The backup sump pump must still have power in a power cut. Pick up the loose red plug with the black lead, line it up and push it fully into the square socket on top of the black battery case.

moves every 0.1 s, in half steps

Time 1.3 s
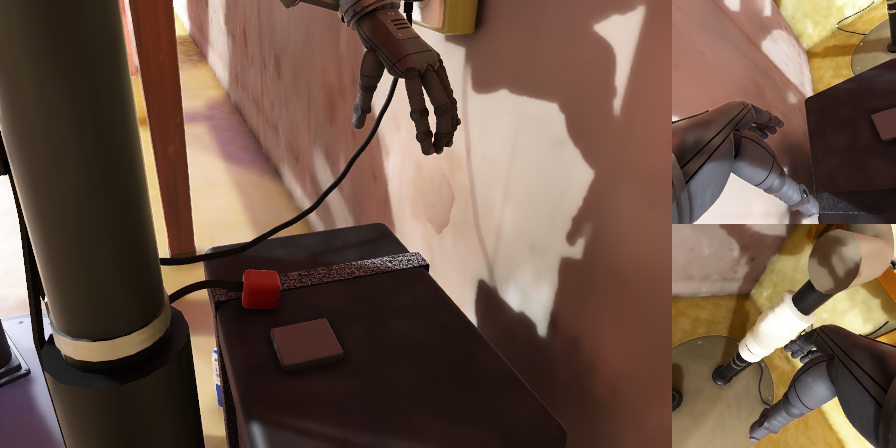C528 R443523224500600500568500426081t513490603i518589604m503590605r489590602l476588586e357452249 L517544385500600500432500574080t513510603i518411604m503410605r489410602l476412586e447482448

R498498501 L498498501
hold
Li501500500r500509501l500502501
Lm501500500r500536496l502520506
Li502500500m502500500r502553473l505545497
Lr502542457l506551473
Lr502518463l503530461
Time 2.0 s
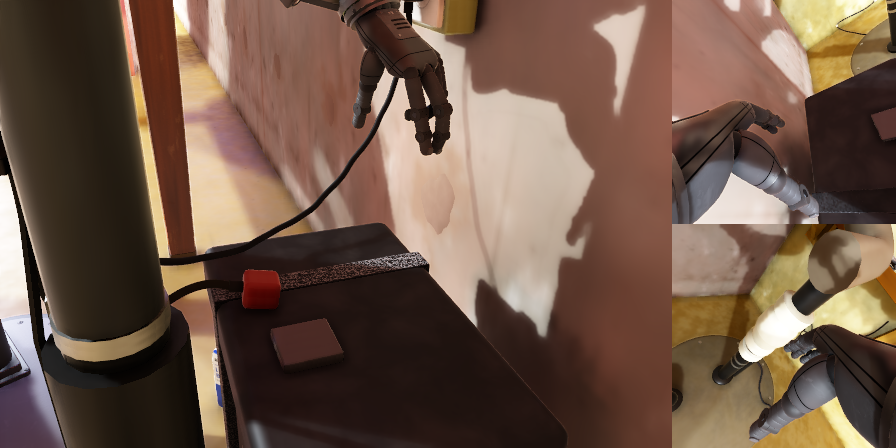C528 R443522224500600500568500426081t513490603i518589604m503590605r489590602l476588586e357452249 L517544385500600500432500574080t513510603i520411604m505410605r491464576l481459581e447482448

Ll501509472
Ll501500489
Li500501500r500500496l501500495
L491500499499502498500t500494501i500508501m500506500
L481502493501508497500t500489501m500512500
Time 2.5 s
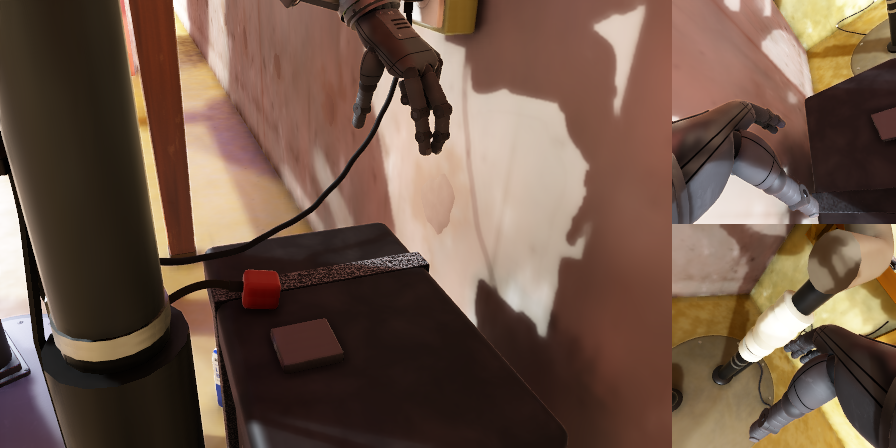C528 R443522224500600500568500426081t513490603i518589604m503590605r489590602l476588586e357452249 L517544385500600500432500574080t513510603i520412605m505411605r491467557l482468551e446482448

L463504489503514495500t500492501i500507501m500511500
L448504481504520492500t500495500i500505500m500505500
L430506476503526491500t500493501i500504500m500503500
L413506470505534488500t501470498i499514500m500513498r500499498l500500498
L403510465507538487500t500494500i500503500m500503500r500499500l500500499
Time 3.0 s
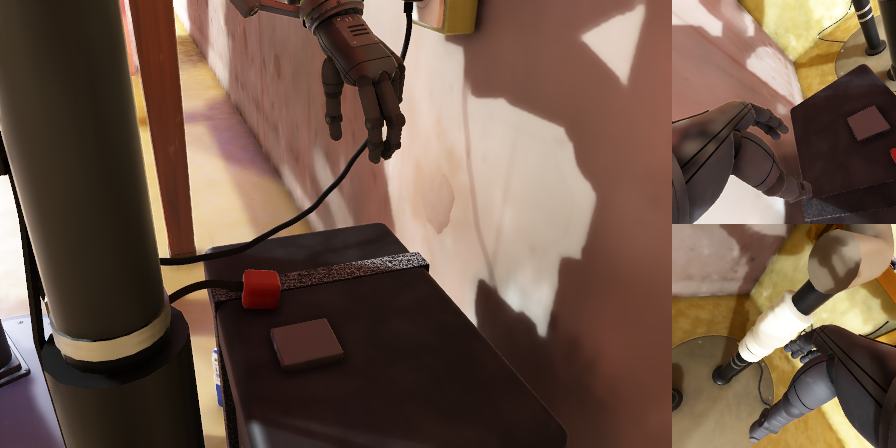C528 R443522224500600500568500426081t513490603i518589604m503590605r489590602l476588586e357452249 L506545381506600502445501583051t513491605i519426606m505426605r492466555l482467550e441481451

L399514464507540487500t500507499i500497499m500497500r500500501l500500501
L401526466507540487500i501494500r500500501l500500501
L406538468507542487500
L420550472507538487500i500499500
L439556479505530490500
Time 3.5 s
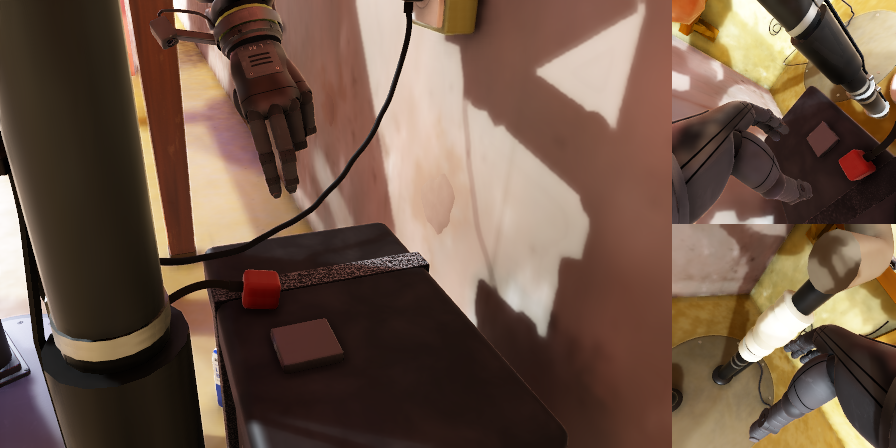C528 R443522224500600500568500426081t513490603i518589604m503590605r489590602l476588586e357452249 L486551373518598505472501596061t513497604i520424606m505424605r492466555l482468550e435481452

L458554488503520495500
L475544493
L486530496
hold
hold
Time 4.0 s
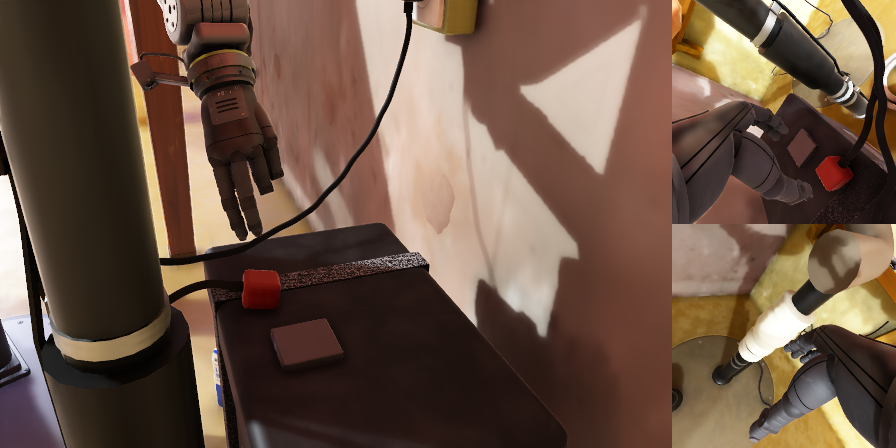C528 R443522224500600500568500426081t513490603i518589604m503590605r489590602l476588586e357452249 L480560371520598504481500598061t513497604i520424605m505424605r492466555l482467550e435483449

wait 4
L501498502
hold
hold
L499500503
hold
hold
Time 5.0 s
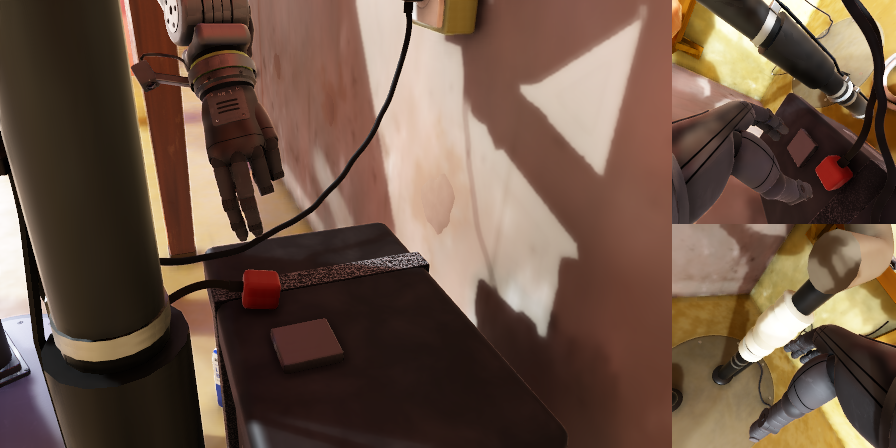C528 R443522224500600500568500426081t513490603i518589604m503590605r489590602l476588586e357452249 L480560372520598504481500598061t513497604i520424605m505424605r492466555l482467550e435483449

L501508502t500496500i500504500m500504500
L504520505t500492500
L504536507t501471496i499514499m500514498r500500498l500499498
L507550508t500495500i500503500m500502500r500501500l501500500
L507556508t500507500i501498500r500500501l500500501
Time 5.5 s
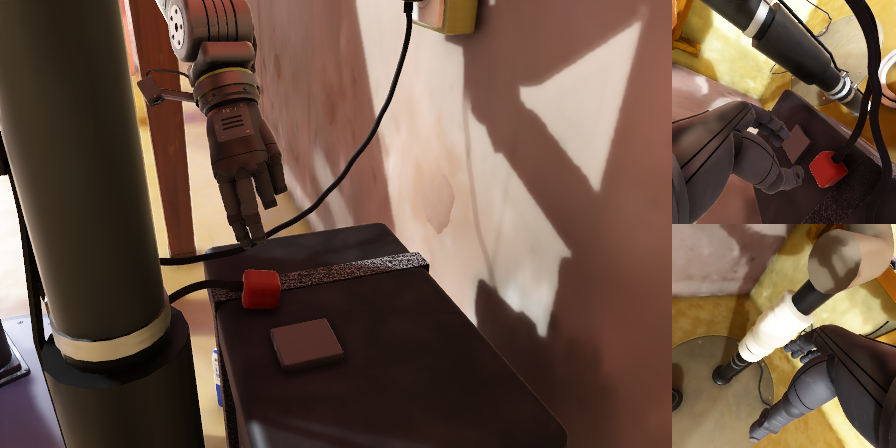C528 R443522224500600500568500426081t513490603i518589604m503590605r489590602l476588586e357452249 L481566373520598504481500598033t513479603i519434605m505433604r492466554l482467549e436484448

L507560508m500495501r500500501l500500501
L504560507
L502558508i500499500
L502552506
L501544504
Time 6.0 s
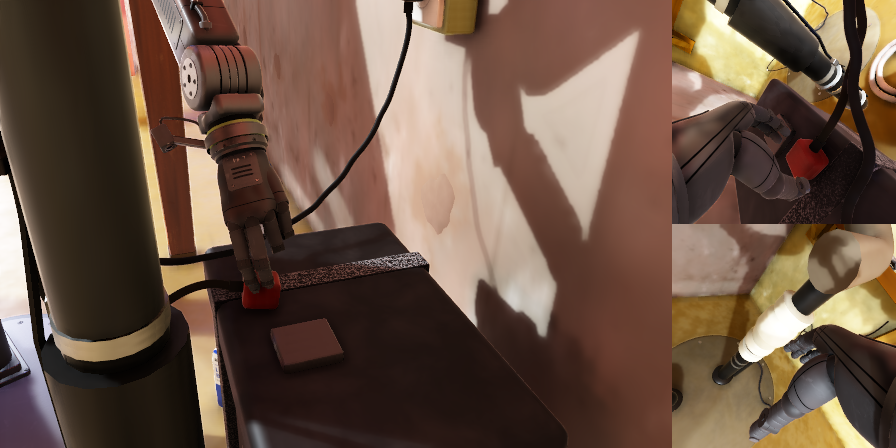C528 R443522224500600500568500426081t513490603i518589604m503590605r489590602l476588586e357452249 L482579374520598504481500598051t513493604i520428605m505429605r492466556l482467550e441488444

L501534502
L500526500
L500514500
hold
hold
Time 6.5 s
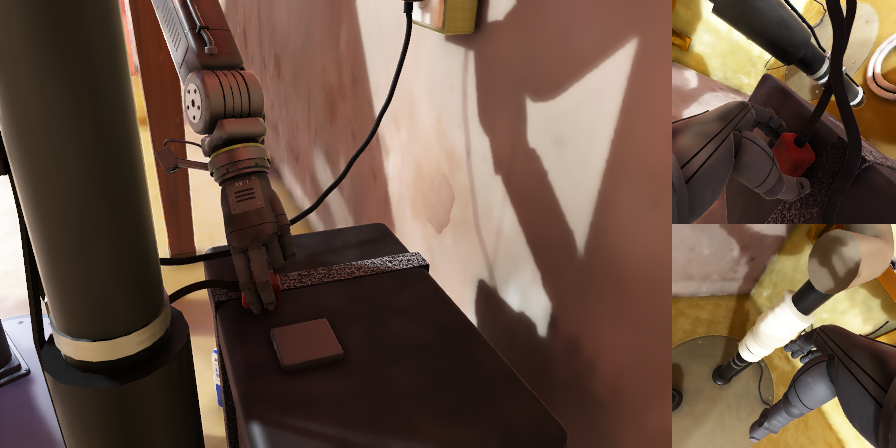C528 R443522224500600500568500426081t513490603i518589604m503590605r489590602l476588586e357452249 L482584374520598504481500598052t513493604i520428605m505428605r492466556l482467550e443489441

hold
Lt500494500i500505500m500505500
hold
Li500505500m500505500
Lt500496500i500505500m500505500
Lt500496500i500505500m500505500
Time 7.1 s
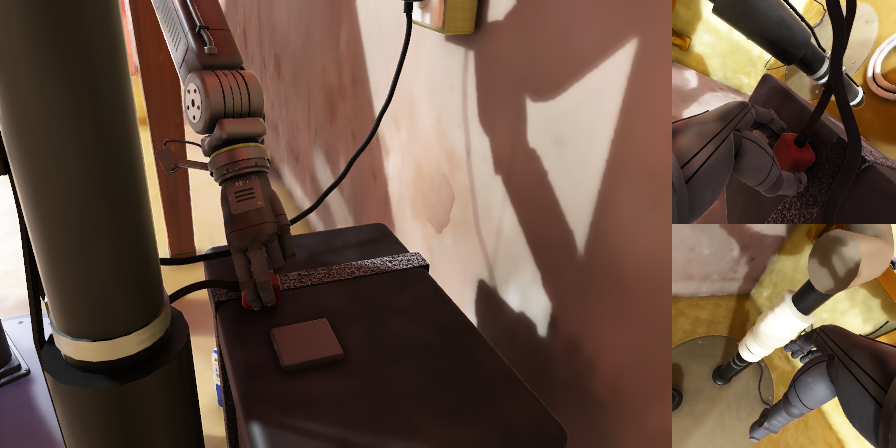C528 R443522224500600500568500426081t513490603i518589604m503590605r489590602l476588586e357452249 L482584374520598504481500598039t513487604i520434605m505435605r492466556l482467550e443489441

Li500505500m500505500
Lt500497500i500505500m500499500
Lt500496500i499502500m500502500
Lt501484497i499507499m500508498r500500498l501500498
Lt502474492i498513497m500514496
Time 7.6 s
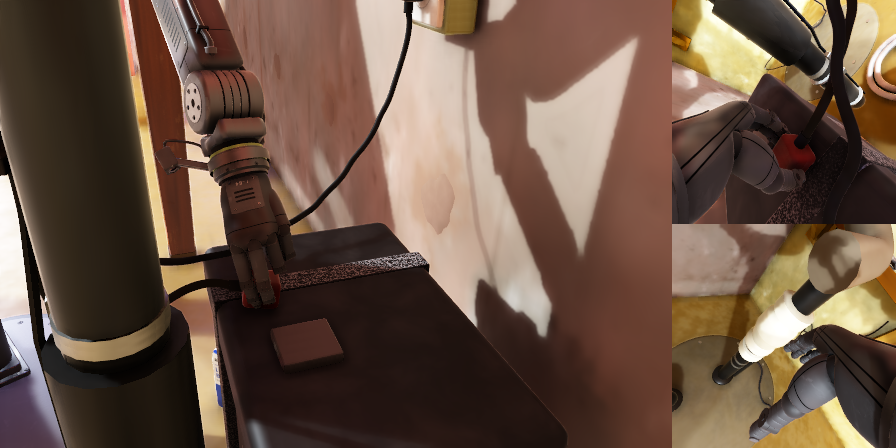C528 R443522224500600500568500426081t513490603i518589604m503590605r489590602l476588586e357452249 L482584374520598504481500598033t513483604i520437606m505437605r492466555l482467550e443489441

L501490497499500498500t503471490i498516496m499515495r500500497l501500498
L504474492501498497500t503470489i498518495m499517494l500500498
L515460474500494494500t503471490r500500498
L531456451503486491500r500500498l500500498
L546462427502478487500r500500498e431556425
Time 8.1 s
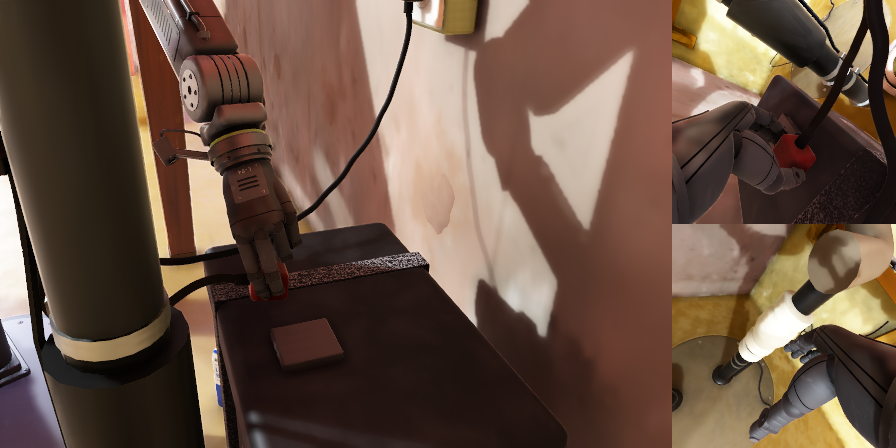C528 R443522224500600500568500426081t513490603i518589604m503590605r489590602l476588586e357452249 L486578369523597506476500597031t513482604i519439605m505439605r492467551l482467546e438491440

L555478416504474486500
L551498421504478486500t503470489m500515495r500500498l501499498
L539514438503484491500
L525520459
Lt504469489i499516496r500499499l500499499
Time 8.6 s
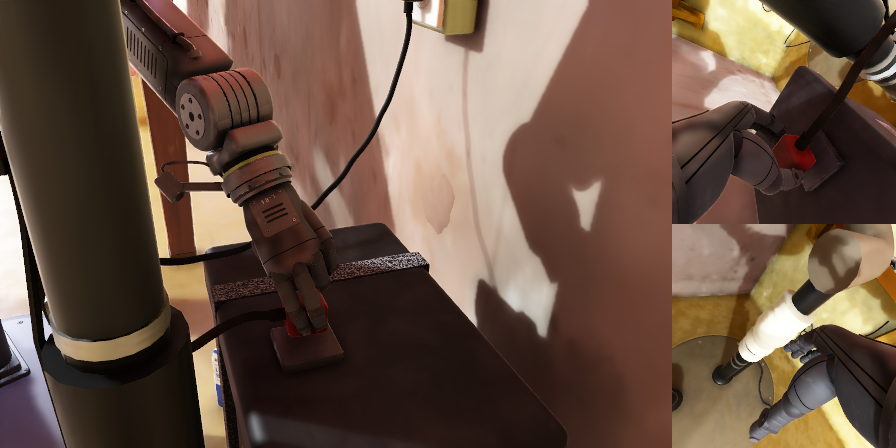C528 R443522224500600500568500426081t513490603i518589604m503590605r489590602l476588586e357452249 L495579355529595511464500593031t511483604i520439605m506439605r492467549l483466544e430502421

hold
hold
Lt506469489i498515496r500499499l499499499
hold
L500502500501496497500
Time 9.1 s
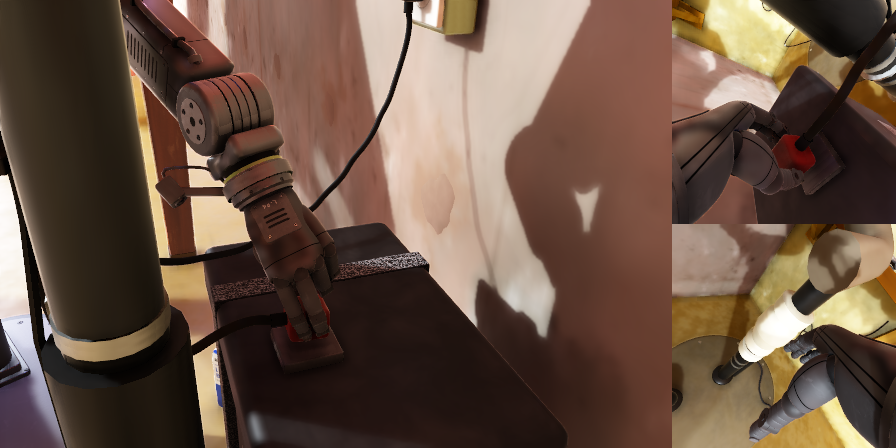C528 R443522224500600500568500426081t513490603i518589604m503590605r489590602l476588586e357452249 L495579355529595511464500593031t511483604i520440605m506439605r492465548l481464543e431502420

L501504502505494496500
L500508500507492496500r499499499l501500500e482508474
L498508501509490495500e482508474
L498510501507492496500e487506479
L498510501505494496500e496504487
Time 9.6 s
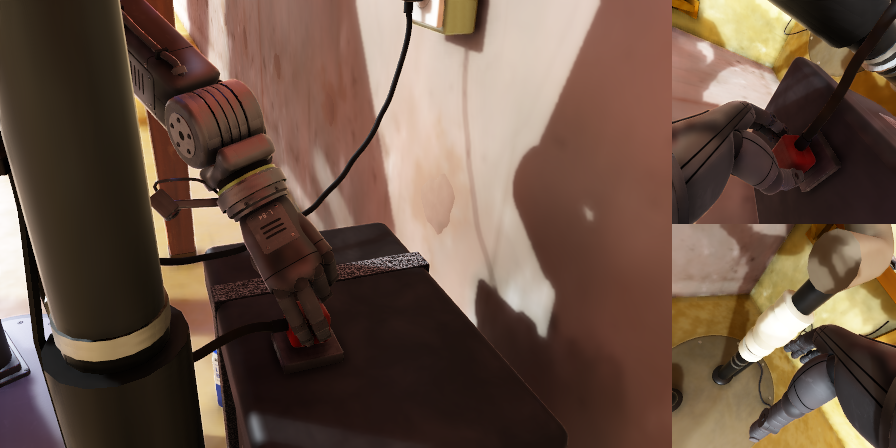C528 R443522224500600500568500426081t513490603i518589604m503590605r489590602l476588586e357452249 L495581355531593518459497591031t512483604i520439605m506439605r491464547l482464543e427504416

L500510500e505502494
L500512500t507469489e510502499
L500512500e510502499
L501514502e509502495
L501518502
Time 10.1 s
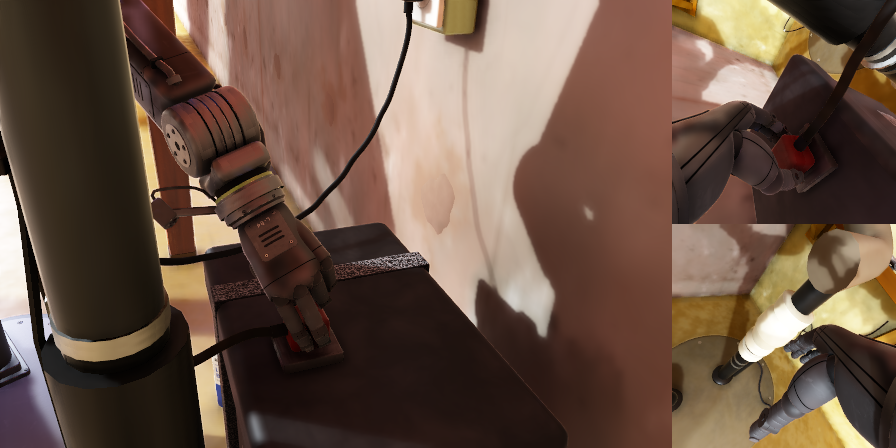C528 R443522224500600500568500426081t513490603i518589604m503590605r489590602l476588586e357452249 L495582355532593518458496591031t511483604i520440605m506439605r491464547l482464543e429504415

L501520502
L501522504
Lt504468489
hold
hold
hold
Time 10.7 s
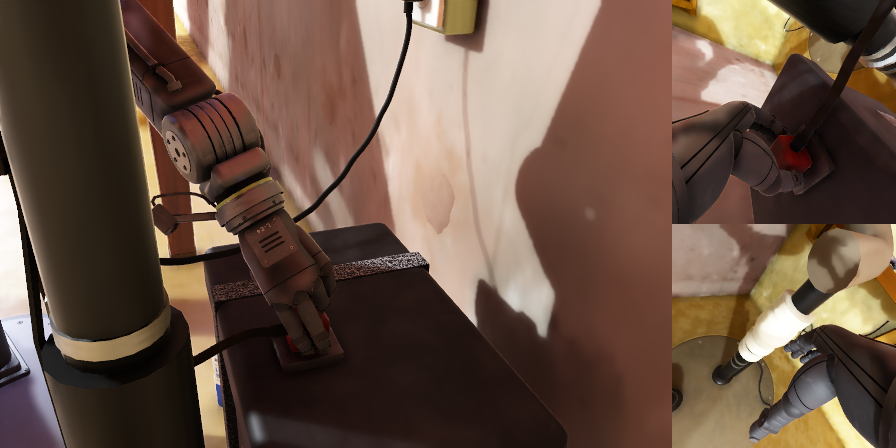C528 R443522224500600500568500426081t513490603i518589604m503590605r489590602l476588586e357452249 L495584355532593518458497591031t510484604i520441605m506440604r491464547l482464543e429504414

L501504504
L499494504
L501490504
L501488504e507496515
L501488502
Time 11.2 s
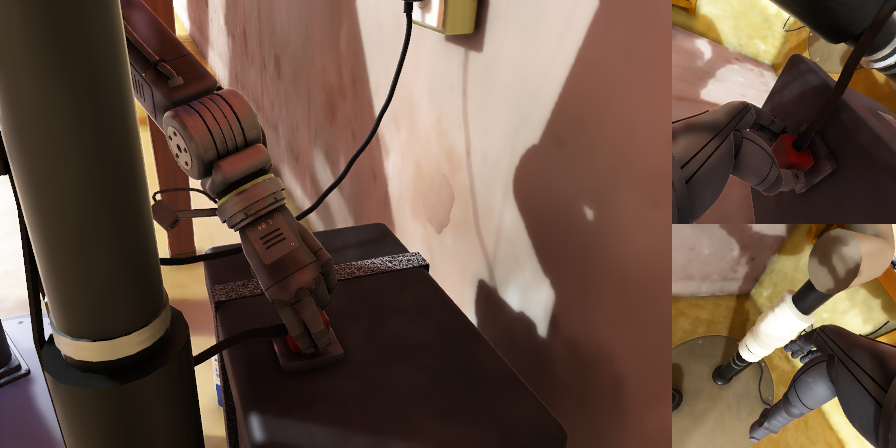C528 R443523224500600500568500426081t513490603i518589604m503590605r489590602l476588586e357452249 L495583355532593519458496591031t511483604i520440605m506439605r491464547l482464543e429504415

hold
Li498516495m499516494
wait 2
L501494502t501484496i499508498m499508497
L499496503t499500500i499500500m499500500
L499498503t500501500i500499500m500499500
L498496501t500501500i500499500m500499500
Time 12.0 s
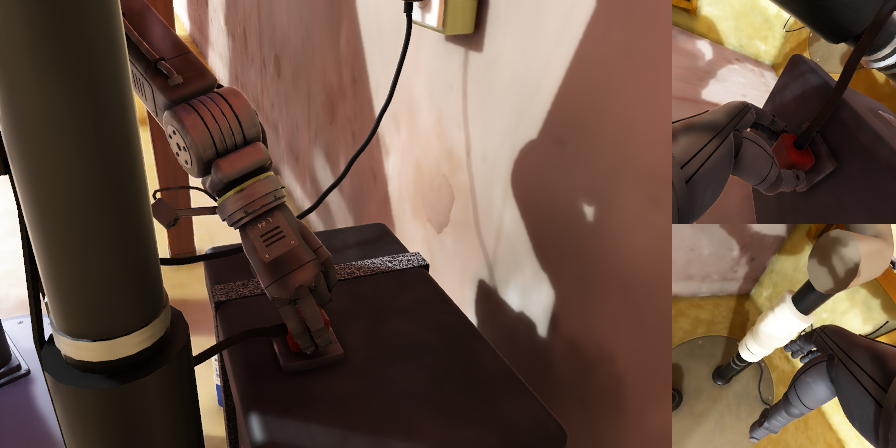C528 R443522224500600500568500426081t513490603i518589604m503590605r489590602l476588586e357452249 L495583355532593518458496591034t512484605i520438605m506437605r491464547l482464543e430503416

L500490500t500502500i500499500m500499500
L499478503t500503500i500498500m500498500e505494515
L497462505t500508500i500492500m499493500r500501503l500502502
L495450510t500511500i500488500m499488500l500501502
L493438517t501514500i499485500m499484500r500501506l500501503
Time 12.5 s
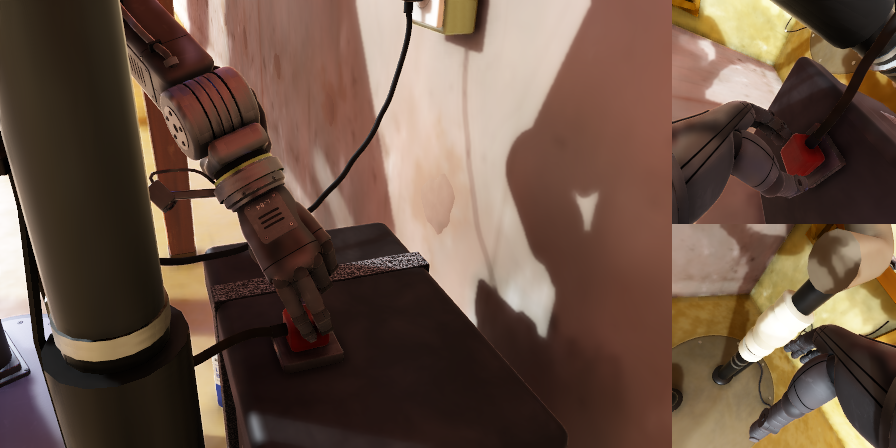C528 R443522224500600500568500426081t513490603i518589604m503590605r489590602l476588586e357452249 L495577356532593519458496591050t512492605i521429606m506429606r491465549l482466544e429502420

L489428526t501513500i499486500m500486500
L483426539i499492500m500492500l501502503
L477432547r500500502l501501503
L479446546l501501503
L481462539r500500501
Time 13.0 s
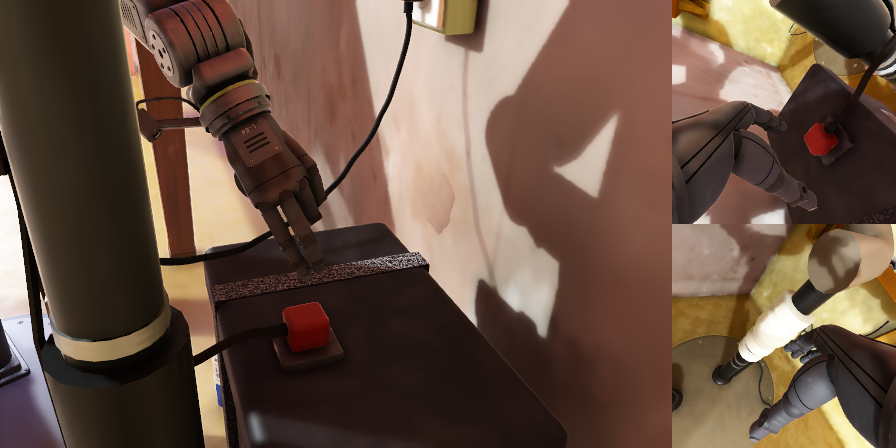C528 R443522224500600500568500426081t513490603i518589604m503590605r489590602l476588586e357452249 L492563363532593518458496591076t513505605i520416606m506416606r491466554l482467549e426497432

L489480526r500500501
Ll500500501
hold
hold
hold
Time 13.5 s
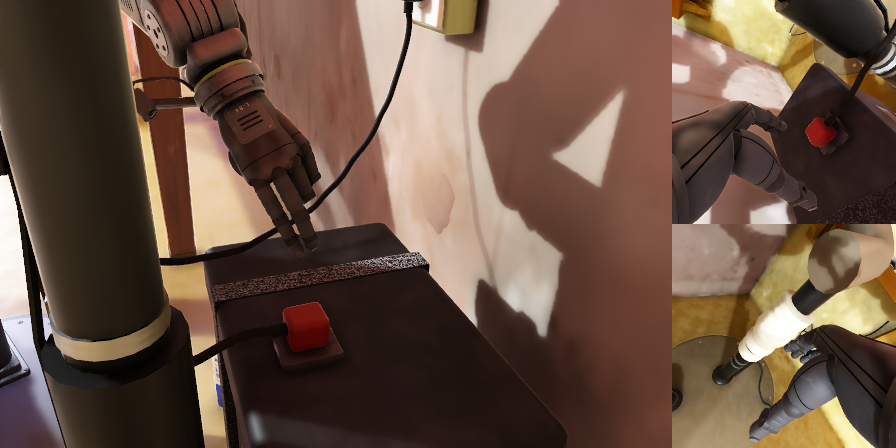C528 R443522224500600500568500426081t513490603i518589604m503590605r489590602l476588586e357452249 L490560366532593519458496591076t513505605i520416606m506416606r491466555l482468550e424494435

hold
hold
hold
hold
hold
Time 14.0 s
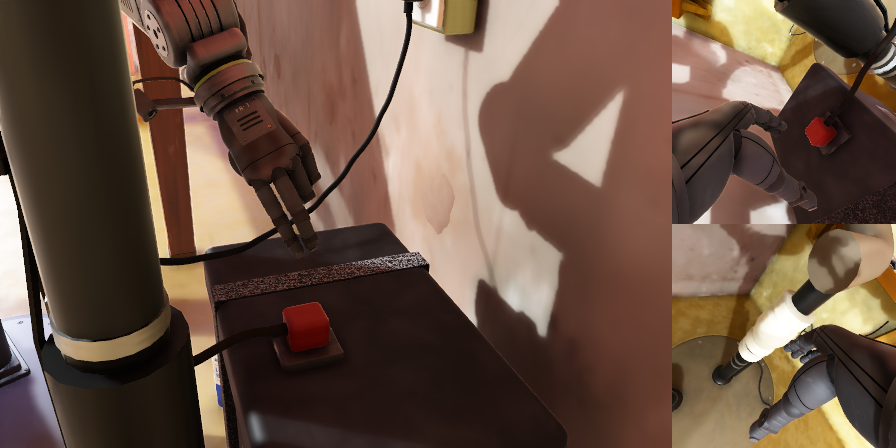C528 R443522224500600500568500426081t513490603i518589604m503590605r489590602l476588586e357452249 L490560366532593519458496591076t513505605i520416606m506416606r491466555l482468550e424494435

done
